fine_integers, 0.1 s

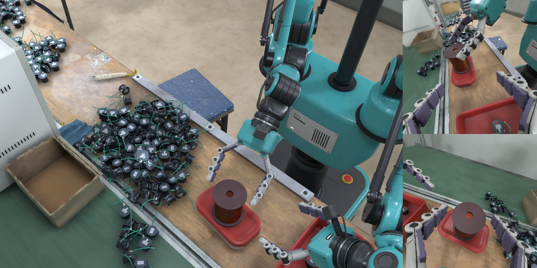R 563 28 159, 81 13 -57, 16 -99 0, 102. L 548 160 146, -9 -82 -56, -99 11 0, 116. Camera 953 295 932, -47 -43 -77, -68 73 0
56298,2826,15919,-27149,-2107,-14138,10193,54833,16016,14643,15287,-17012,8121,11579

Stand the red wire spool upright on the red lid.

54831,2553,17853,-27145,-2106,-14143,10790,54810,16011,14672,15295,-17030,8119,11578
